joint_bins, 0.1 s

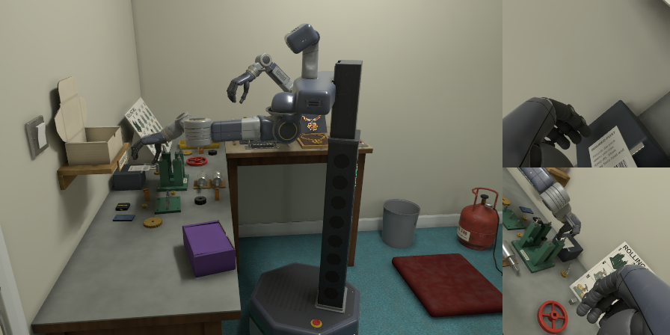R joints 76 84 -45 104 113 -86 -16, 411 -252 1097, 15 18 -97, 62 75 24, 23, tips 15 28 125, 21 66 126, 4 67 125, -12 67 121, -27 69 109. L joints 28 90 -97 80 33 -72 84, 677 177 918, 32 17 -93, -88 -31 -35, 58, tips 15 -10 124, 21 -83 125, 4 -83 125, -13 -84 122, -28 -86 110. Torso joints 488. Base. Camera -197 1513 1466, 27 -89 -36, -96 -29 0

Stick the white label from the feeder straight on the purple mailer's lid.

128 128 128 128 128 128 128 64 128 128 128 128 128 128 128 128 128 128 128 128 128 128 128 127 125 127 126 125 130 129 154 128 128 128 128 128 128 128 128 128 128 128 128 128 128 128 128 128 128 128
